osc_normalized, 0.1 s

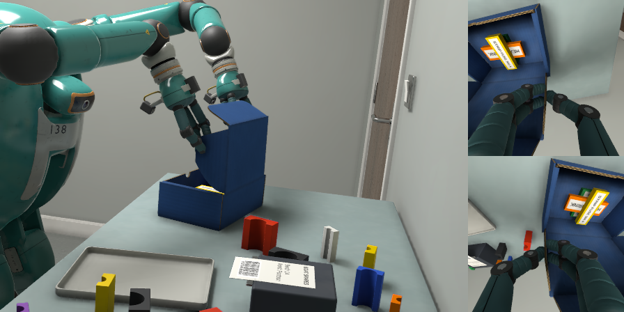R 513 -118 166, 51 2 -86, -3 100 0, 0, tips 0 -7 142, 12 6 144, -12 7 144. L 552 109 167, 48 -20 -86, 39 92 0, 0, tips 0 6 142, 12 -8 144, -12 -8 145. Base. Camera 851 -1198 393, -24 95 -21, 96 26 9

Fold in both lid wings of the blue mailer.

[0.000, 0.024, -0.004, 0.001, -0.010, -0.116, 1.00, 0.000, 0.000, 0.000, 0.000, 0.000, 0.000, 0.000, 0.000, 0.000, -0.009, -0.021, -0.004, -0.008, -0.011, 0.109, 1.00, 0.000, 0.000, 0.000, 0.000, 0.000, 0.000, 0.000, 0.000, 0.000, 0.000, 0.000, 0.000]
